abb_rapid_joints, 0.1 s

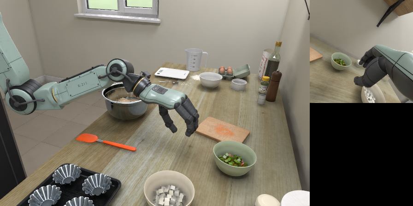R joints -18 11 104 -24 -57 29, 707 137 957, 42 2 -91, 90 -15 41, 48, tips 20 22 149, 27 89 150, 5 89 150, -16 90 145. Torso joints 684. Camera 842 -465 1355, -32 83 -46, 93 37 2
MoveAbsJ [-17.6,10.7,103.9,-23.6,-57.3,29.4], vmax, fine, tool0;
g_MoveTo 47.8;
Set_thumb [19.6,22.1,148.7];
Set_index [27.1,89.1,150.3];
Set_middle [5.2,88.8,149.9];
Set_ring [-16.1,89.5,145.5];
Set_torso [683.7];

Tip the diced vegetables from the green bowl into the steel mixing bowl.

MoveAbsJ [-17.4,11.4,95.8,-21.9,-44.5,26.2], vmax, fine, tool0;
g_MoveTo 36.5;
Set_thumb [20.6,33.1,146.7];
Set_index [27.1,82.1,148.3];
Set_middle [5.2,84.8,148.9];
Set_ring [-16.1,88.8,145.5];
